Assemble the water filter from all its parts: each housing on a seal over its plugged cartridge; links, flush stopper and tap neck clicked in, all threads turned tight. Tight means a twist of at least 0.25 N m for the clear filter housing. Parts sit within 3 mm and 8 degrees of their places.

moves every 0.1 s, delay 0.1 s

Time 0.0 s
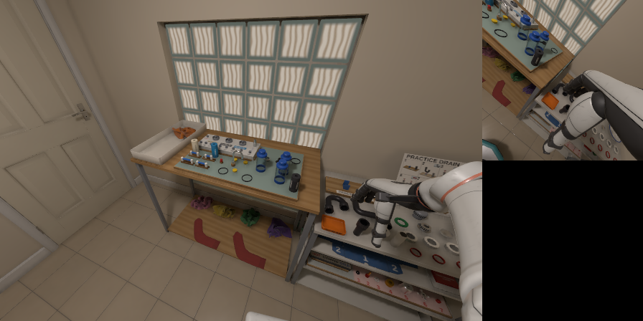C536 R600617333500600500519500598137t521485675i530648677m506649678r482650673l460647646e524540231

hold
R500497500
R500490500e500491500
R500481500e500482500
R500477500e500478500
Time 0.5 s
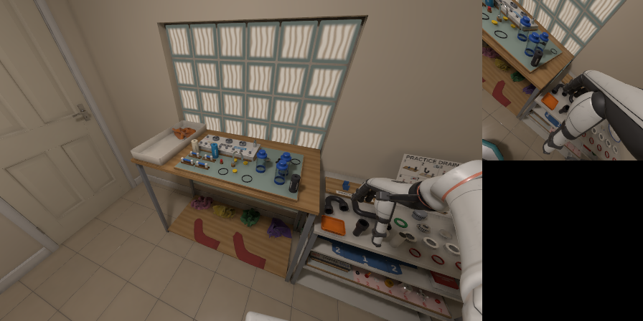C536 R600616333500600500519500598137t521485675i530648677m506649678r482650673l460647646e524540231

R500479500e500479500
R500483500e500480500
R500490500e500487500
hold
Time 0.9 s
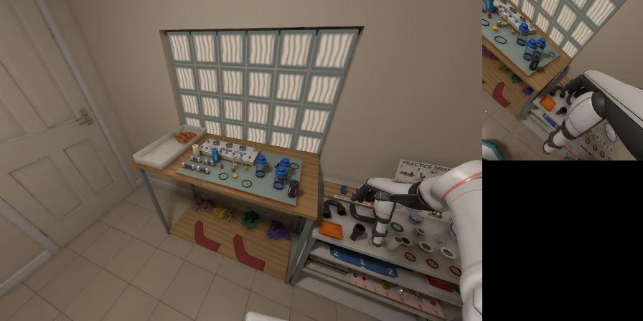C536 R600617333500600500519500598137t521485675i530648677m506649678r482650673l460647646e524541230

hold
hold
hold
hold
B501502499
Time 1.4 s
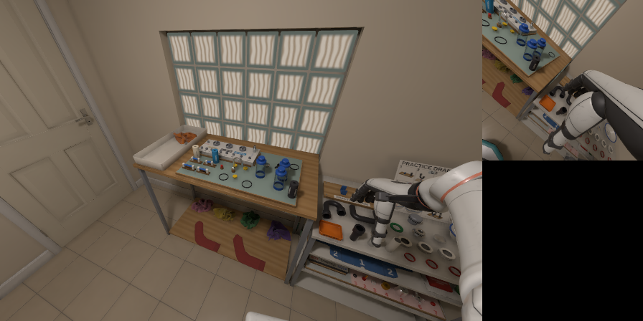C536 R600617333500600500519500598137t521485675i530648677m506649678r482650673l460647646e524540231

B504508497
R500500500 B507516494
B511523491
B514529488
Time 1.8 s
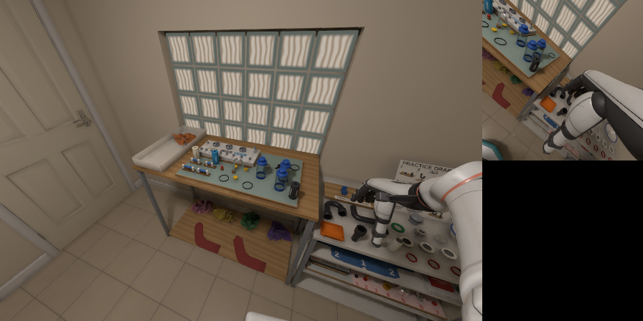C536 R600617334500600500519500598137t521484675i530648677m506649678r482650673l460647646e525540230

B517535485
B520541483
B523546481
B525551479
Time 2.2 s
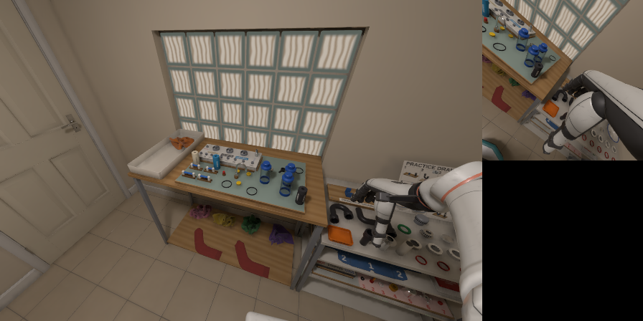C536 R600617333500600500519500598137t521484675i530648677m506649678r482650673l460647646e526540229

B527555478
B528558476
B530561475
B531562475
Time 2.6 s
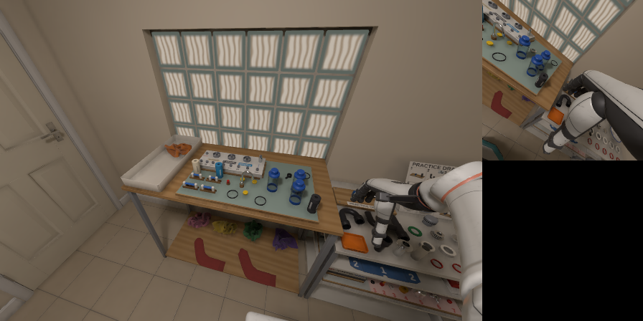C536 R600617333500600500519500598137t521484675i530648677m506649678r482650673l460647646e527540228

B531563474
B531563474
B531562474
B529559476
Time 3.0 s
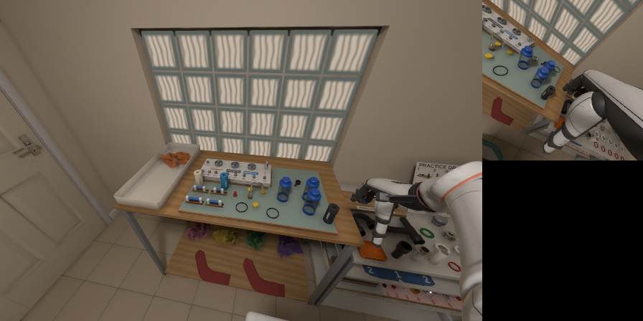C536 R600617333500600500519500598137t521484675i530648677m506649678r482650673l460647646e527540228

B528557477
B527554478
B525550479
B522545481
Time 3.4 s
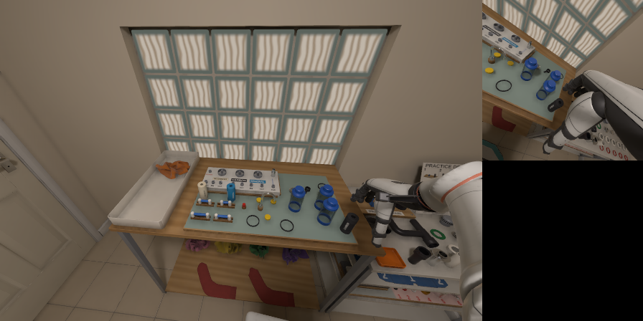C536 R600617333500600500519500598137t521484675i530648677m506649678r482650673l460647646e527540229

B519540484
B516534486
B513527488
B510520491
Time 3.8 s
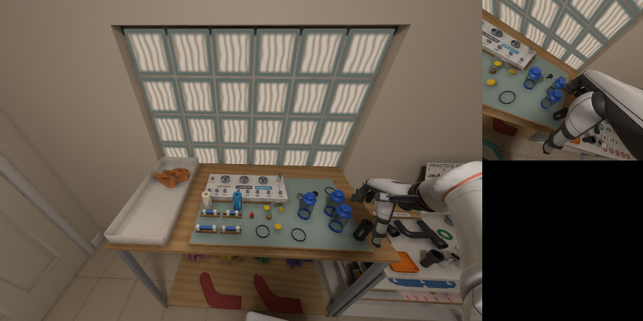C536 R600617333500600500519500598137t521484675i530648677m506649678r482650673l460647646e526540229

B507514495
B503507498
hold
hold
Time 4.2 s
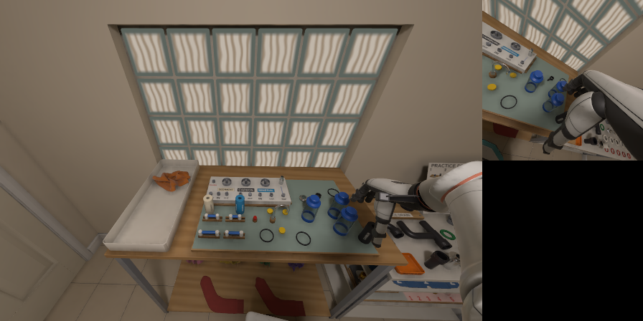C536 R600617333500600500519500598137t521484675i530648677m506649678r482650673l460647646e524540230

hold
hold
hold
Ri499500500m500496500
Ri497500500m500472496r500482502l500495503
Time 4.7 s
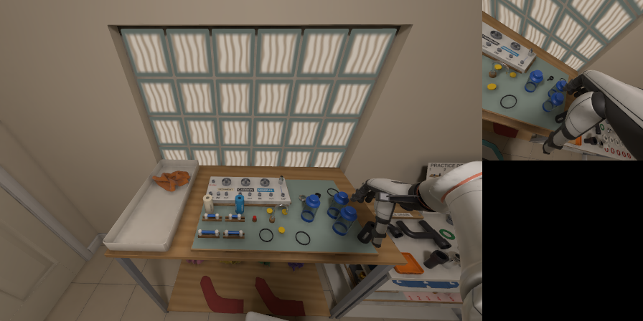C536 R600617333500600500519500598137t521484675i530648677m506649678r482650673l460647646e524540231

Ri494500500m501432475r500445491l503462510
Ri493500499m502422441r502413454l509421491
Rm503445436r504428429l510415450
Rm502479454r503464437l506448435
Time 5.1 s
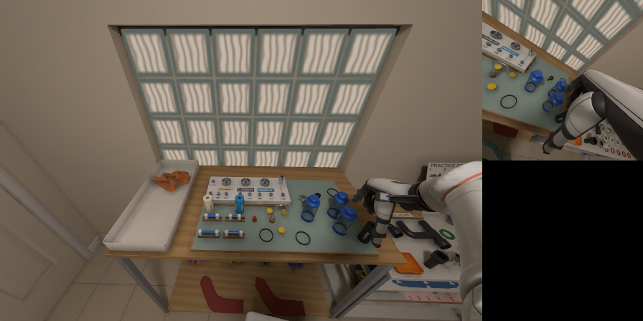C536 R600617333500600500519500598103t521484675i523646677m507571637r484574647l466585650e524540231

Rm501496482r501494465l501487449
Rm500500494r500501488l500501482
Rt500501500i499502499m500500498r500501494l501502492
R502494503t500502501i499500500
